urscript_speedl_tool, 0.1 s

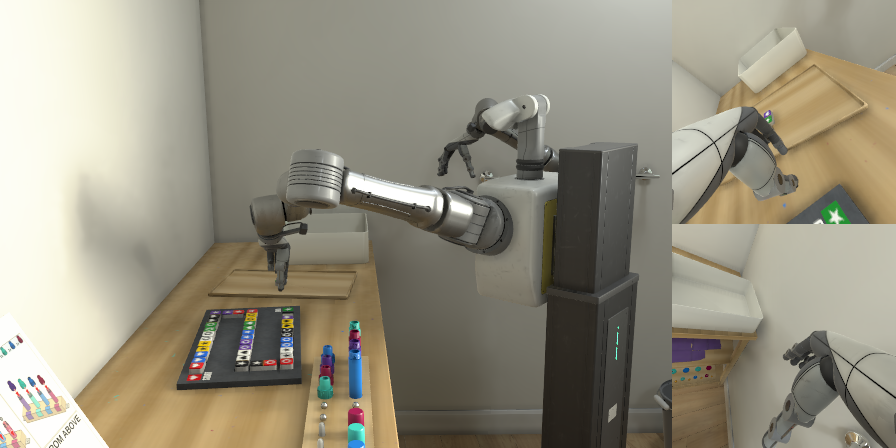R 402 288 2189, 0 100 0, -72 0 70, 104, tips 9 -10 133, 25 112 135, 7 113 135, -11 113 131. L -151 488 1614, 0 100 -2, -3 -2 -100, 19, tips 14 -25 134, 17 -76 135, 7 -47 80, -11 -43 71. Base. Camera 1349, 0 20 98, 100 2 0

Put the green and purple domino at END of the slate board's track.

speedl(in_tool([0.000, 0.000, 0.000, 0.00, 0.00, 0.00]), a=5) # right
rq_move(0) # right
set_thumb([0.000, 0.000, 0.000]) # right
set_index([0.000, 0.000, 0.000]) # right
set_middle([0.000, 0.000, 0.000]) # right
set_ring([0.000, 0.000, 0.000]) # right
speedl(in_tool([0.009, -0.147, -0.001, -0.01, 0.02, -1.24]), a=5) # left
rq_move(207) # left
set_thumb([0.000, 0.000, 0.000]) # left
set_index([0.000, 0.000, 0.000]) # left
set_middle([0.000, 0.000, 0.000]) # left
set_ring([0.000, 0.000, 0.000]) # left
set_base([0.000, 0.000, 0.00])
